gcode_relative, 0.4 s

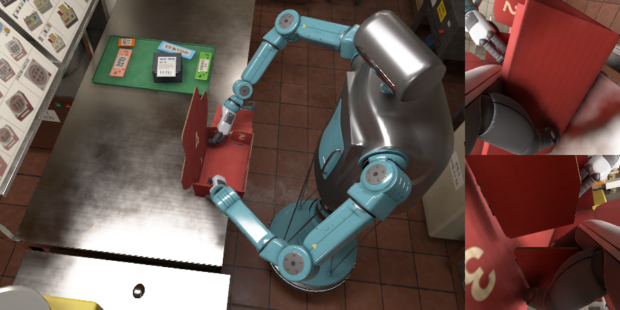R 523 -125 868, 52 7 -85, 3 99 10, 15, tips 15 32 124, 21 61 125, 5 64 125. L 507 125 878, 48 -2 -88, 4 100 1, 4, tips 15 -37 124, 21 -56 124, 4 -56 124. Base. Camera 407 751 2115, 2 -54 -84, -99 -11 4

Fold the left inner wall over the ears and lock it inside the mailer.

T1 G91 G1 X0.0 Y0.0 Z0.0 A0.0 B0.0 C0.0 S3.3
T1 M100 (thumb) -1.7 12.6 -3.0
T1 M100 (index) -2.0 -11.6 -3.5
T1 M100 (middle) 1.4 -2.8 -2.0
T2 G91 G1 X0.0 Y1.7 Z-1.5 A-4.1 B6.7 C0.0 S0.6
T2 M100 (thumb) -0.5 -1.3 -0.3
T2 M100 (index) -0.3 1.3 -0.9
T2 M100 (middle) 0.6 2.2 -0.3
